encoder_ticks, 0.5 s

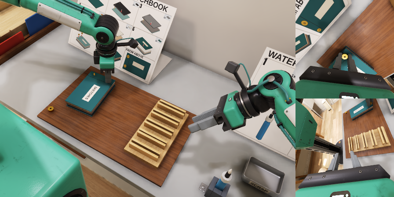R joints 110 62 -113 109 -35 76 -55, 465 -224 215, -39 62 -68, 91 15 -39, 36. L joints 100 36 -113 103 93 -71 -166, 574 161 57, 0 1 -100, -78 -63 -1, 18. Torso joints 559. Base. Camera 44 -310 771, 57 32 -76, 56 -83 7
3303,2752,767,3283,1649,2914,1421,36,3180,2454,758,3216,3110,1239,158,18,559,0,0,2048

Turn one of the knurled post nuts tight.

3303,2752,767,3283,1649,2914,1421,36,3180,2454,759,3215,3112,1237,179,33,559,0,0,2048
